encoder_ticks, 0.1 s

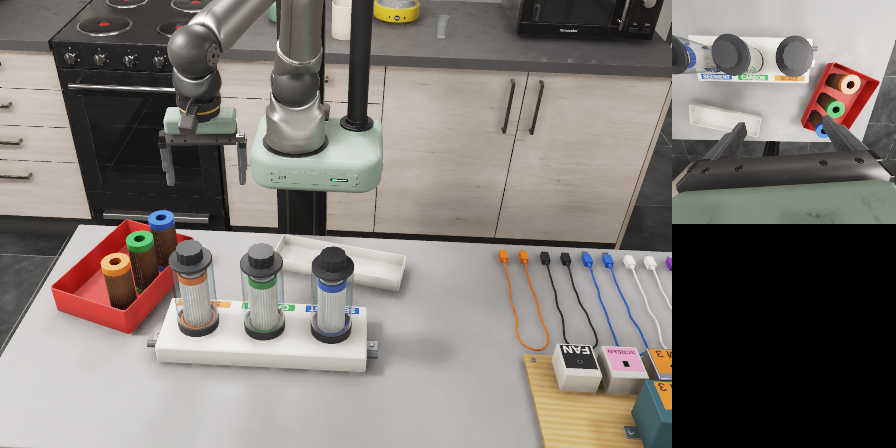R joints -20 25 -43 86 17 75 149, 556 -97 293, 1 0 -100, 12 -99 0, 110. Torso joints 580. Base. Camera 1514 161 911, -81 -3 -59, -5 100 2
1819,2335,1561,3029,2247,2903,3740,110,580,0,0,2048

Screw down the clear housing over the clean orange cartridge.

1778,2257,1557,3126,2200,2871,3708,110,580,0,0,2048
